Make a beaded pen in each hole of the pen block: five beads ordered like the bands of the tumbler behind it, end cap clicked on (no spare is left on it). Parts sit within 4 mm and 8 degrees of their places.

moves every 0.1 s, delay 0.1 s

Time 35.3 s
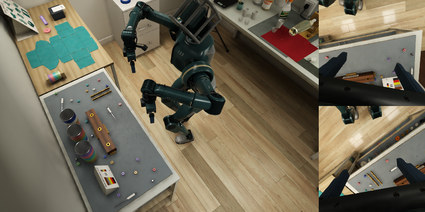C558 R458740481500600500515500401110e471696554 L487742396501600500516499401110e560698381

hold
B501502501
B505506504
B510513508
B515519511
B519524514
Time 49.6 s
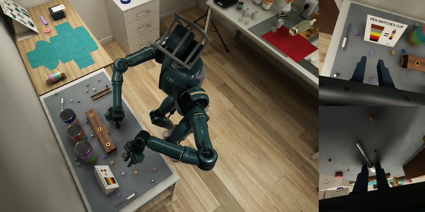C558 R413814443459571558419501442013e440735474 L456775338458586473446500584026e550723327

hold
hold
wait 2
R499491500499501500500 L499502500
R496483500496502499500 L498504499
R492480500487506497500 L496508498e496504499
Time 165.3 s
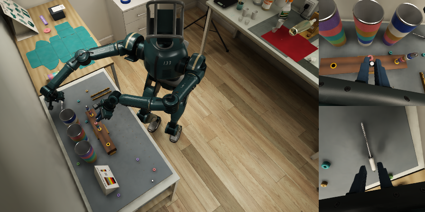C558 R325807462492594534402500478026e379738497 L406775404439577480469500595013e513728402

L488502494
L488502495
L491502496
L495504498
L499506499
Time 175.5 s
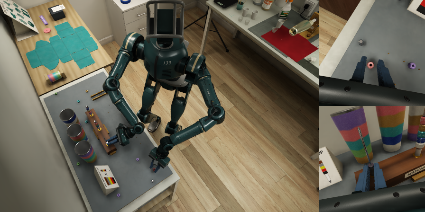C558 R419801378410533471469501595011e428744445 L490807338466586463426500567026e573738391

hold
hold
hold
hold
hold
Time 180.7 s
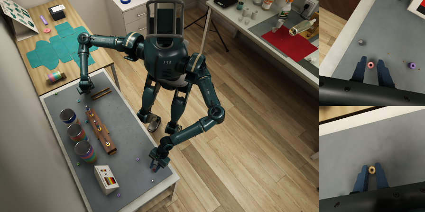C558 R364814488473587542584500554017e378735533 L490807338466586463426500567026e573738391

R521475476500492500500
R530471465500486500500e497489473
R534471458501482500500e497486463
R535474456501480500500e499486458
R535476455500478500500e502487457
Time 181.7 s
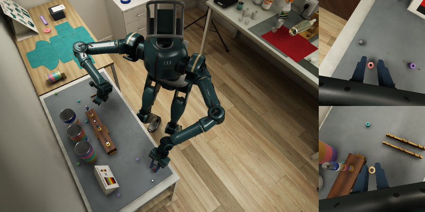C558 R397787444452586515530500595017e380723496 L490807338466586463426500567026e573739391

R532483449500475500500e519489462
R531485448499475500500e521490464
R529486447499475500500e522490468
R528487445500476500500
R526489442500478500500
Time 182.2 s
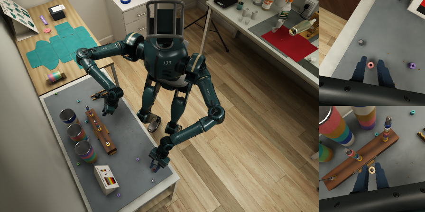C558 R416778412451586490478499598017e394716472 L490807338466586463426500567026e573739391

R523492440499479499500
R516495441499481499500
R509498445499483500500
R500502459499488500500
R494504475499494500500
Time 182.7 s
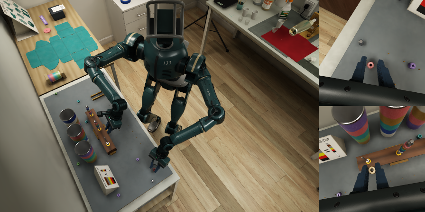C558 R424776382457587475448499585017e406718458 L490807338466586463426500567026e573739391

R493502488499497500500
hold
hold
hold
R495501498
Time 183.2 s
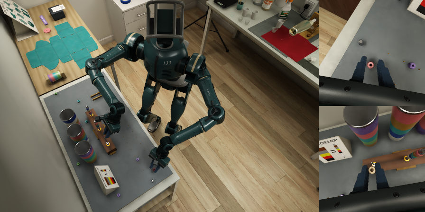C558 R422776379458587472445500584017e407719458 L490807338466586463426500567026e573739391

R491502495
R491502495
R493502496
R496504498
R499507499
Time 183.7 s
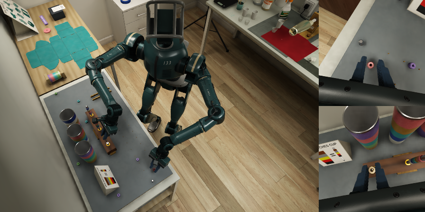C558 R418778377458587473445500584017e406721458 L490807338466586463426500567026e573739391

R500511500
R500514500
R500519500
R500522500
R500524500
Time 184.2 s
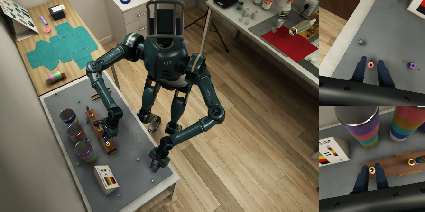C558 R418787377458587473445500584017e406725457 L490807338466586463426500567026e573739391

R500523499
R500522499
R500519500
R500511500
R500504500500500500510
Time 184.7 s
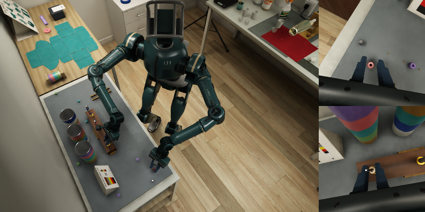C558 R418797377458587473445500584017e407731456 L490807338466586463426500567026e573739391

R500501500
hold
hold
hold
hold
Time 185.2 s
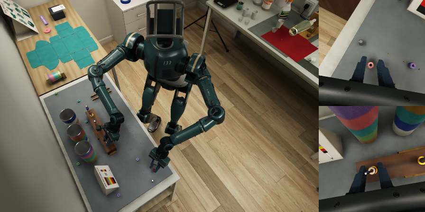C558 R418797377458587473445500584027e407731456 L490807338466586463426500567026e573739391

hold
hold
hold
hold
R506495505e500491501
R512488512e498488502
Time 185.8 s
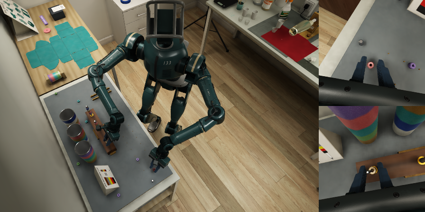C558 R418797377458587473445500584027e407729456 L490807338466586463426500567026e573739391

R512477523500502500500e491483509
R506467531500504500500
R493464536500505500500
R481466537501507500500
R471470536501509500500
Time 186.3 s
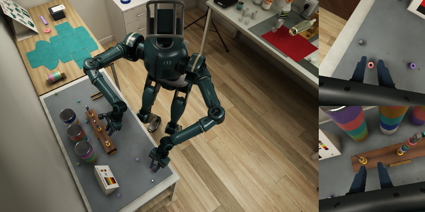C558 R420782392456586475450500587027e398719466 L490807338466586463426500567026e573739391

R464474535501509500500
R460479535500510500500
R458484535500510500500
R457489534501511500500e481496538
R456493534501511500500e484498537
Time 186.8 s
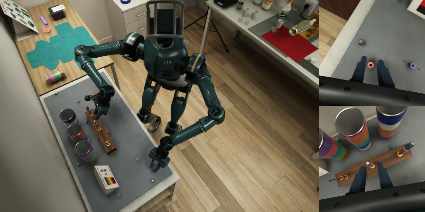C558 R399770412453586483467500594027e386714486 L490807338466586463426500567026e573739391

R456497534500511500500
R455500534500511500500
R455504534501512500500
R456507533500512500500
R456510532500512500500
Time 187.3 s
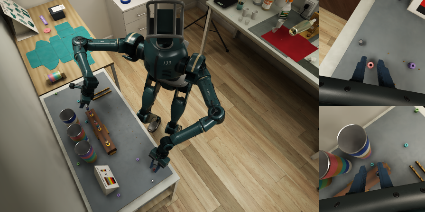C558 R375770431451587494488500599027e378719507 L490807338466586463426500567026e573739391

R456511533500512501500e495510530
R457513533500512501500e497509527
R458515532500511500500e498511525
R458516532500511500500e499510522
R459518532500511500500
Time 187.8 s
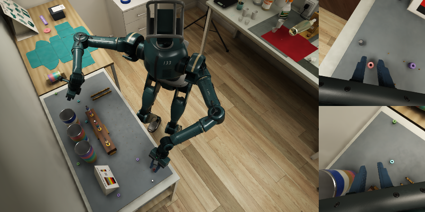C558 R353776447450587504508500600027e377724520 L490807338466586463426500567026e573739391

R459519531500511500500
R459521531500511500500
R460521530500510501500
R461522530500509501500
R461524529500509500500
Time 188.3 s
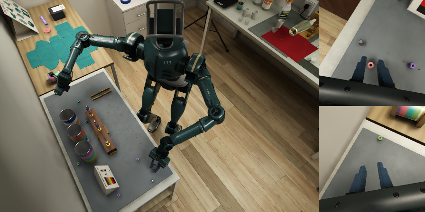C558 R329788467452587515531500595027e377730529 L490807338466586463426500567026e573739391

R462526528500509500500
R465528526500508501500
R469527523500506501500e499504491
R478523516500504500500
R489516508500502500500
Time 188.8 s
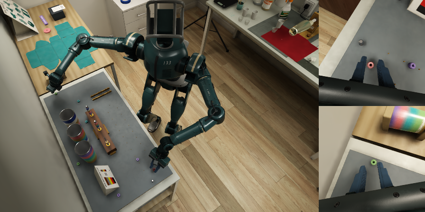C558 R311802481455586522544500590027e377733527 L490807338466586463426500567026e573739391

R496509503
hold
hold
hold
hold
R500506499
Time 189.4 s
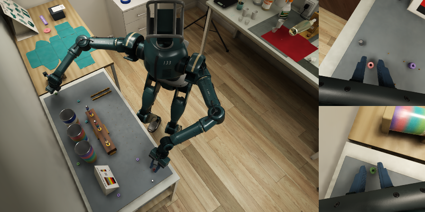C558 R308806483455586523545500589027e376734525 L490807338466586463426500567026e573739391

R500513498
R501517499500501500500
R501516500
R500510500499500500500
R500505499
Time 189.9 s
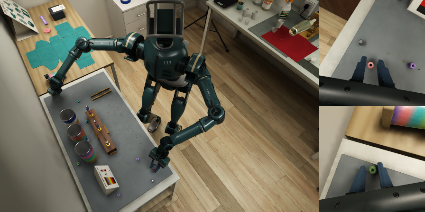C558 R308813482456586523546500589027e376736522 L490807338466586463426500567026e573739391

hold
hold
R500500500500500500474
hold
hold
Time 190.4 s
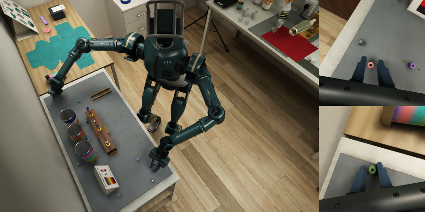C558 R308814482455587522546501589021e376736522 L490807338466586463426500567026e573739391

hold
hold
hold
R503491499
R509481496500499500500
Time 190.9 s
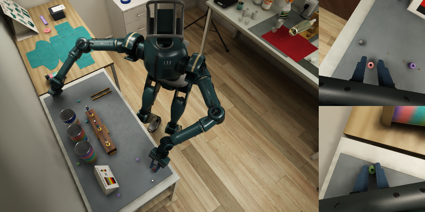C558 R308814482455587523546501589017e376736522 L490807338466586463426500567026e573739391

R520472489500495500500
R529466483501492500500
R535466480501491500500
R538469477500490499500
R539472474500489499500
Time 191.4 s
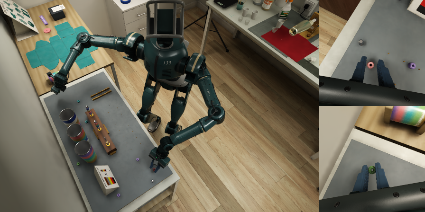C558 R324796473452587516532501595017e377732532 L490807338466586463426500567026e573739391

R540475472500488500500e501492500
R541478471500487500500
R541478469501486499500
R540481468501486499500
R540483467500486500500
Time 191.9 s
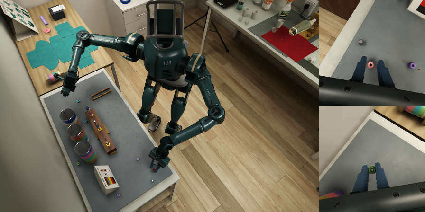C558 R344784458450587505510500599017e377729530 L490807338466586463426500567026e573739391

R539485467500485500500
R539486465500485499500e500487477
R539488464500485499500e501485474
R539489464500485500500
R539491463500485500500
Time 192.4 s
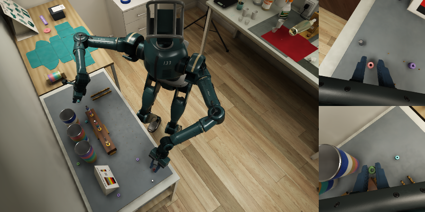C558 R368775436451587490479500598017e377722514 L490807338466586463426500567026e573739391

R538492462500485500500
R538493461500486500500
R538494462500486500500e510489465
R539495461500486500500e512489465
R539496460499486499500e514493464
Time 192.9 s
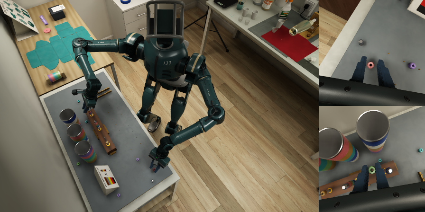C558 R389772415455587477453499588017e382716494 L490807338466586463426500567026e573739391

R539498460499486499500e516496463
R538499460500487500500e518497463
R539500459500488500500e521498463
R538502459500488500500
R536505461499489500500
